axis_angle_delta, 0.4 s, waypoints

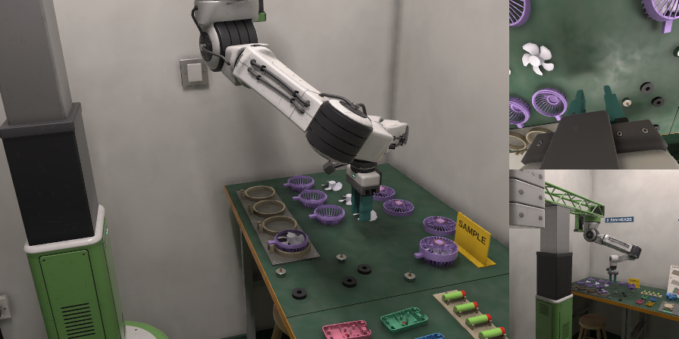R 641 -66 83, 0 0 -100, 0 -100 0, 37. Base. Camera 129 -1095 672, 20 90 -38, 97 -24 -4

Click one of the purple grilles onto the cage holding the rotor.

position: 16.3 -0.7 -1.9; rotation: 0.12 -0.93 -0.36 0.3
base: 0.0 0.0 0.0
